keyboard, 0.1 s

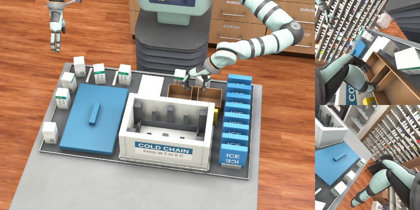R -357 1320 1427, 0 100 0, -15 0 -99, 81, tips 13 -10 103, 18 89 104, 3 90 105. L 144 1474 1331, -3 99 -17, 99 1 -13, 40, tips 12 -13 104, 18 -65 105, 4 -66 105. Base. Camera 1579, 0 76 65, 100 0 0

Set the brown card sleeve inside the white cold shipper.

L> a1 f1
